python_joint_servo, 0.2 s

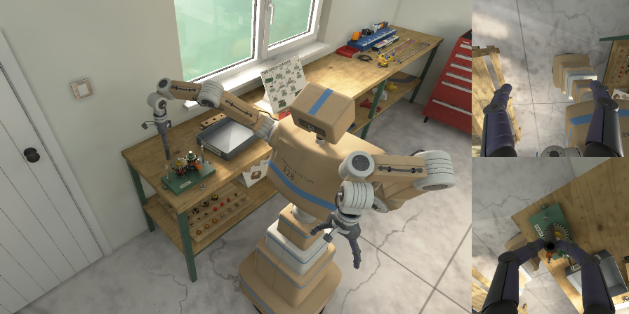R joints 139 22 118 63 68 59 -56, 369 -590 259, 0 0 -100, -50 -87 0, 17, tips 0 -16 146, 0 17 146. L joints 165 24 -133 98 -84 61 -129, 329 281 366, 0 0 -100, 0 -100 0, 126, tips 0 75 146, 0 -74 147. Torso joints 452. Base. Camera 874 432 1151, -51 -55 -66, -73 68 0
right.servo_j([2.429, 0.392, 2.052, 1.095, 1.185, 1.033, -0.979])
right.gripper.move(0.017)
right.move_thumb(0.000, -0.016, 0.146)
right.move_index(0.000, 0.017, 0.146)
left.servo_j([2.873, 0.411, -2.324, 1.711, -1.464, 1.069, -2.246])
left.gripper.move(0.126)
left.move_thumb(0.000, 0.075, 0.146)
left.move_index(0.000, -0.074, 0.147)
torso.move(0.452)
base.move(0.000, 0.000, 0.000)

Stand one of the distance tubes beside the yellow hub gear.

right.servo_j([2.430, 0.392, 2.053, 1.094, 1.185, 1.035, -0.978])
right.gripper.move(0.002)
right.move_thumb(0.000, -0.006, 0.142)
right.move_index(0.000, 0.002, 0.140)
